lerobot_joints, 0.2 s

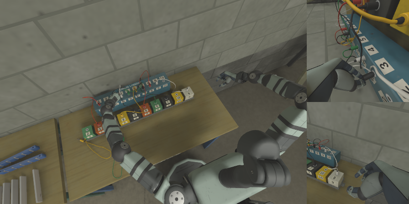R joints 165 26 -26 110 -30 -18 0, 505 -305 1070, 7 57 -82, 99 -13 -1, 16, tips 12 19 104, 13 59 105, 5 36 62, -8 34 56. L joints 101 34 40 44 -7 -24 -124, 762 337 953, 73 25 -63, -34 94 -1, 0, tips 11 -32 105, 14 -46 106, 6 -37 62, -8 -34 55. Torso joints 701. Base. Camera 124 234 1915, 45 -13 -89, -39 -92 -6
{"right_j1.pos": 164.8, "right_j2.pos": 26.1, "right_j3.pos": -25.6, "right_j4.pos": 110.2, "right_j5.pos": -29.5, "right_j6.pos": -18.2, "right_j7.pos": -0.3, "right_grip.pos": 19, "right_thumb_x.pos": 12.4, "right_thumb_y.pos": 19.4, "right_thumb_z.pos": 104.0, "right_index_x.pos": 12.6, "right_index_y.pos": 59.1, "right_index_z.pos": 105.0, "right_middle_x.pos": 5.2, "right_middle_y.pos": 36.1, "right_middle_z.pos": 62.2, "right_ring_x.pos": -8.2, "right_ring_y.pos": 34.1, "right_ring_z.pos": 55.6, "left_j1.pos": 100.6, "left_j2.pos": 33.9, "left_j3.pos": 40.5, "left_j4.pos": 44.0, "left_j5.pos": -6.8, "left_j6.pos": -24.5, "left_j7.pos": -123.7, "left_grip.pos": 0, "left_thumb_x.pos": 11.0, "left_thumb_y.pos": -32.0, "left_thumb_z.pos": 104.8, "left_index_x.pos": 13.5, "left_index_y.pos": -46.0, "left_index_z.pos": 105.7, "left_middle_x.pos": 5.6, "left_middle_y.pos": -36.7, "left_middle_z.pos": 62.3, "left_ring_x.pos": -8.4, "left_ring_y.pos": -33.9, "left_ring_z.pos": 55.2, "t1.pos": 701.1, "forward.pos": 0.0, "left.pos": 0.0, "turn_left.pos": 0.0}

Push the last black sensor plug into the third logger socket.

{"right_j1.pos": 164.2, "right_j2.pos": 26.1, "right_j3.pos": -25.1, "right_j4.pos": 109.7, "right_j5.pos": -29.4, "right_j6.pos": -18.3, "right_j7.pos": 0.1, "right_grip.pos": 19, "right_thumb_x.pos": 12.2, "right_thumb_y.pos": 19.4, "right_thumb_z.pos": 104.1, "right_index_x.pos": 13.0, "right_index_y.pos": 58.9, "right_index_z.pos": 105.1, "right_middle_x.pos": 5.1, "right_middle_y.pos": 36.0, "right_middle_z.pos": 61.6, "right_ring_x.pos": -8.2, "right_ring_y.pos": 34.1, "right_ring_z.pos": 55.7, "left_j1.pos": 97.2, "left_j2.pos": 33.1, "left_j3.pos": 40.8, "left_j4.pos": 42.2, "left_j5.pos": -8.1, "left_j6.pos": -24.3, "left_j7.pos": -123.6, "left_grip.pos": 0, "left_thumb_x.pos": 14.6, "left_thumb_y.pos": -52.6, "left_thumb_z.pos": 96.3, "left_index_x.pos": 17.2, "left_index_y.pos": -24.3, "left_index_z.pos": 96.8, "left_middle_x.pos": 5.6, "left_middle_y.pos": -36.6, "left_middle_z.pos": 59.7, "left_ring_x.pos": -8.4, "left_ring_y.pos": -33.9, "left_ring_z.pos": 53.2, "t1.pos": 700.6, "forward.pos": 0.0, "left.pos": 0.0, "turn_left.pos": 0.0}
